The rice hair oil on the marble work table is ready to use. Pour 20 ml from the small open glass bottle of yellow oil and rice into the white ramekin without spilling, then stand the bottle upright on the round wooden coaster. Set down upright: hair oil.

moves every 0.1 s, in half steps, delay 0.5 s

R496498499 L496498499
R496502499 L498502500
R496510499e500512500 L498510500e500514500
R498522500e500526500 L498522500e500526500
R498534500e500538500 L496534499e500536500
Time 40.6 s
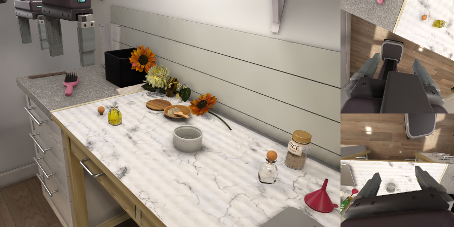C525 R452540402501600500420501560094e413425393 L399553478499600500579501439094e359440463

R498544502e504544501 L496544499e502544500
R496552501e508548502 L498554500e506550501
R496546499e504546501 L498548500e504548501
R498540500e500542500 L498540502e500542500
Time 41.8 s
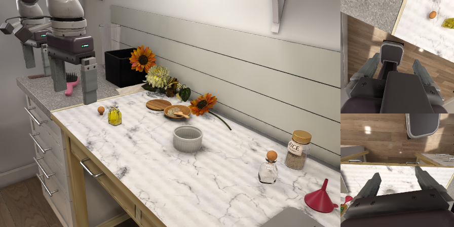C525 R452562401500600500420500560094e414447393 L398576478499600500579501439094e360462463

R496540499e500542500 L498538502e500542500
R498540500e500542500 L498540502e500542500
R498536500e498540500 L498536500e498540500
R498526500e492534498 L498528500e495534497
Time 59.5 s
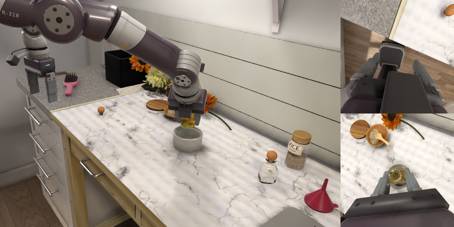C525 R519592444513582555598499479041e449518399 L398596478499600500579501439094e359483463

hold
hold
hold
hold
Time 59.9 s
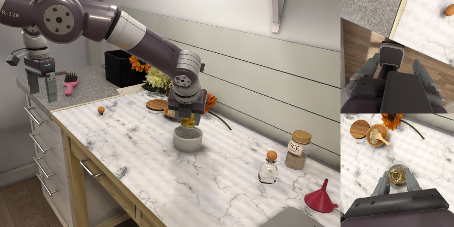C525 R519592444513582555598499479041e449518399 L398596478499600500579501439094e359483463

hold
hold
hold
hold
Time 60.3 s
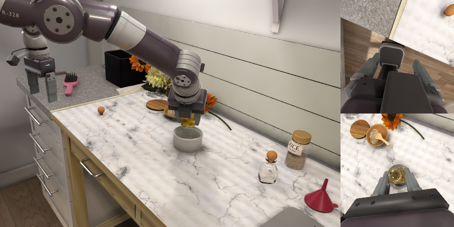C525 R519592444513582555598499479041e449518399 L398596478499600500579501439094e359483463

hold
hold
hold
hold
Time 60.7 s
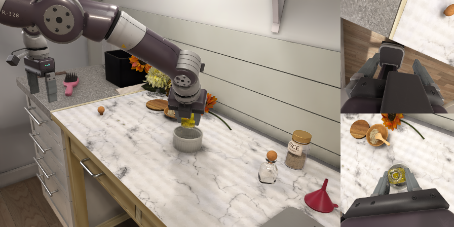C525 R519592444513582555598499479041e449518399 L398596478499600500579501439094e359483463

hold
hold
hold
hold
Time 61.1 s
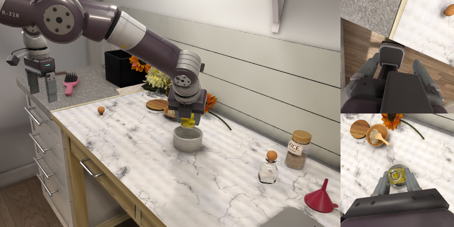C525 R519592444513582555598499479041e449518399 L398596478499600500579501439094e359483463

hold
R496498497496502501500
R497498493491502502500e505490507 Le500502500
R496496489484504501500
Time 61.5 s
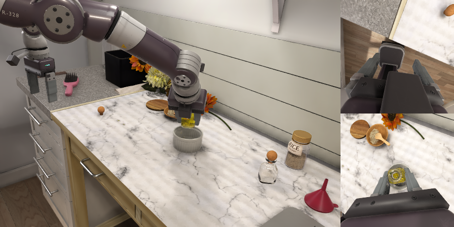C525 R519592444513582555598499479041e449518399 L398596478499600500579501439094e359483463

R497496487477506501500 L498498500
R497494485475504501500
R497496485474500499500
R501496484472498496500
